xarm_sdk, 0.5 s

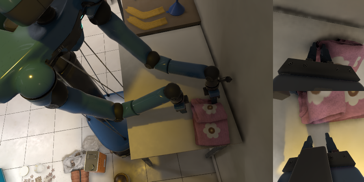R 550 28 76, 25 11 -96, 41 -91 0, 46. L 697 138 20, 27 -17 -95, 40 -88 27, 18. Base. Camera 587 -365 1108, -27 35 -89, 93 35 -14
right.set_servo_cartesian([549.9, 28.1, 76.0, 180.0, -16.0, 24.5])
right.set_gripper_position(418)
left.set_servo_cartesian([697.4, 137.5, 20.0, 164.2, -9.5, 27.3])
left.set_gripper_position(165)
base.move(0.0, 0.0, 0.0)

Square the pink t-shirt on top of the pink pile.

right.set_servo_cartesian([550.4, 28.1, 75.7, 180.0, -16.0, 24.5])
left.set_servo_cartesian([698.3, 134.7, 18.6, 158.7, -9.3, 28.1])
left.set_gripper_position(110)
